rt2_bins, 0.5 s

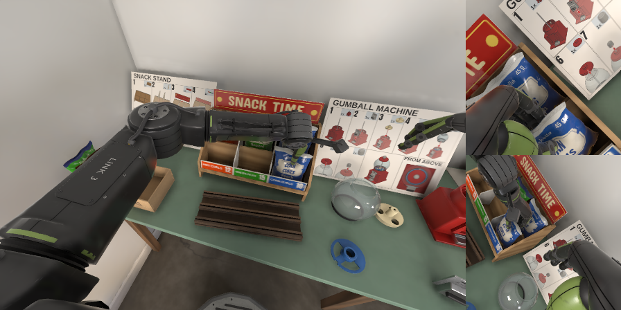R 378 -323 337, 0 1 -100, 89 46 0, 96, tips 15 -12 123, 21 106 124, 4 106 125, -13 107 122, -28 104 102. L 550 -128 143, 4 -1 -100, -95 31 -4, 14, tips 16 -32 125, 21 -61 125, 4 -61 125, -12 -62 122, -28 -64 110. Base. Head 9 45. Camera 103 10 582, 70 11 -71, 16 -99 0

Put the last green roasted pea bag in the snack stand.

0 128 128 128 128 128 128 0 128 128 128 128 128 128 128 128 128 128 128 128 128 128 128 126 129 133 128 128 128 154 129 127 129 128 127 128 127 128 128 128 127 128 128 125 127 128 128 128 128 128
